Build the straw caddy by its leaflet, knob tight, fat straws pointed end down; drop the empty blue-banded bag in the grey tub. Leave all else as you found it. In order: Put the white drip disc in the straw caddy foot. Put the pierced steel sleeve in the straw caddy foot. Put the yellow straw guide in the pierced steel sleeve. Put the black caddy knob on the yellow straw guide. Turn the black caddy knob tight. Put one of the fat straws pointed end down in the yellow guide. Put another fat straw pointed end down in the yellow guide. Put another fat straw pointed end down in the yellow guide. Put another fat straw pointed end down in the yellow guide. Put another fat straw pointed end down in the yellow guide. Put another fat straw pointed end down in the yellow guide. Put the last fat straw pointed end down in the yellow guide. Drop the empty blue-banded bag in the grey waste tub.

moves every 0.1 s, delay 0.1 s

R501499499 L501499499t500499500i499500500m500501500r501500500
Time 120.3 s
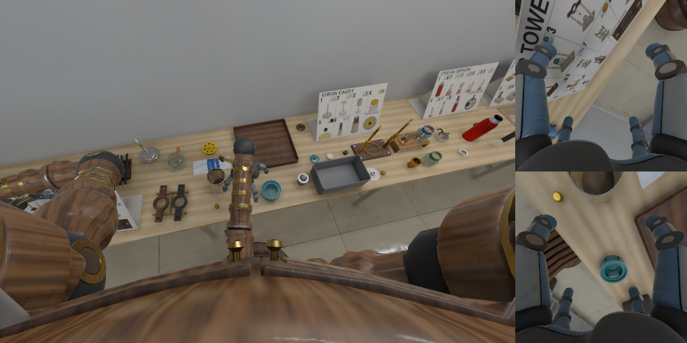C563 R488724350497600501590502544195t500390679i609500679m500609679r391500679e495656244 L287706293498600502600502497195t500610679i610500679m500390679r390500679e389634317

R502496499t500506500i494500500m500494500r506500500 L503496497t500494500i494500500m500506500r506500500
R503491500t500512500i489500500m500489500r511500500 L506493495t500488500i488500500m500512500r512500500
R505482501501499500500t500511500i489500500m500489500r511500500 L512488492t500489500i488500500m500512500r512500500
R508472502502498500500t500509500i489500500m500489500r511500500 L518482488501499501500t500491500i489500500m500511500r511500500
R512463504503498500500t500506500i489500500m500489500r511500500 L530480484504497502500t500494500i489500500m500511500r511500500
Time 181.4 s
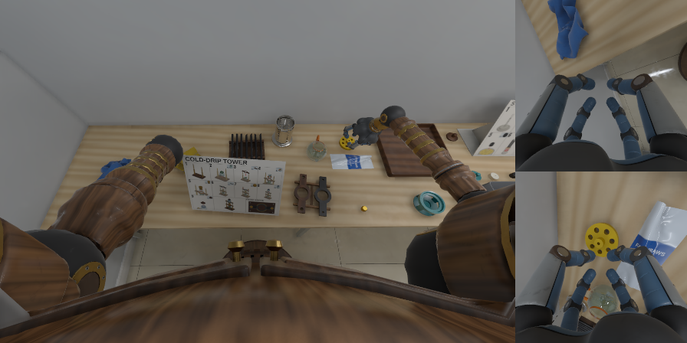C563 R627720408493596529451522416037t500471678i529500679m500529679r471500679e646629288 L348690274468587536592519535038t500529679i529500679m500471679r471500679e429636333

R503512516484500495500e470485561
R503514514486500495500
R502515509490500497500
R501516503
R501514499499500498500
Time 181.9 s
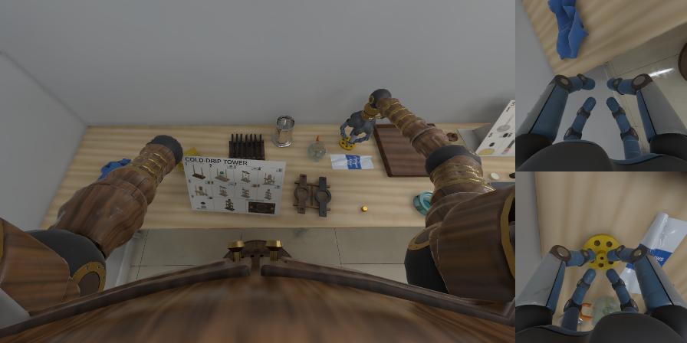C563 R629729415499600501452500412037t500471678i529500679m500528679r471500679e631623316 L348690273468587536592519535038t500529679i529500679m500471679r471500679e429636332

R500511498
R499506499
R499502499
hold
hold
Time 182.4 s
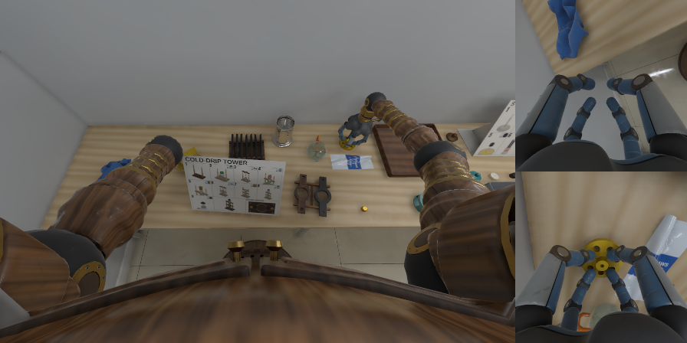C563 R629735416500600500452500412037t500471678i529500679m500528679r471500679e627624319 L348690273468587536592519535038t500529679i529500679m500471679r471500679e429636332

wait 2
Rt500505500i495500500m500495500r505500500
Rt500510500i489500500m500489500r510500500
Rt500511500i488500500m500488500r512500500
Rt500508500
Rt500502498i495500496m500495496r505500497
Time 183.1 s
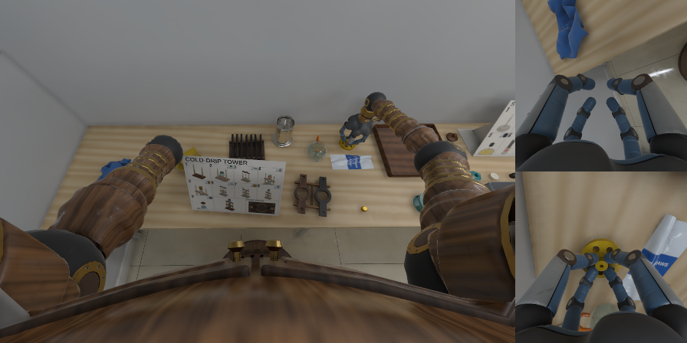C563 R630735416501600500452500412020t500480679i521500680m499520680r480500679e627624319 L348690273468587536592519535038t500529679i529500679m500471679r471500679e429636332

Rt500508494i485500490m501486490r512500491
Rt500514490i477500484m501477484r520500485
Rt500514490r520501486
R500495498t500509495i485500492m502486492r512501493
R500489498t500508495i486500492
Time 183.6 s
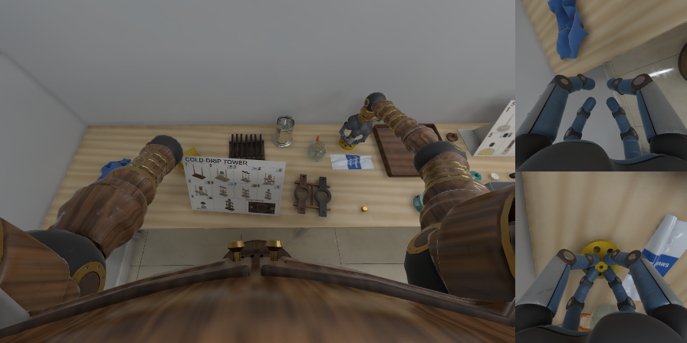C563 R629735415500600500452500412017t500482677i519500677m499518677r482499676e627625318 L348690273468587536592519535038t500529679i529500679m500471679r471500679e429636332

R498479499502500500500i486499492
R494468498503500500500
R489460497505499498500t500510494i484499490m503484491r514501492e524489484
R483457498509499497500t500512493i481499488m503482489r517501490e525490481
R479456498511498497500t500514492i479499487m503480487r519501488e522493478
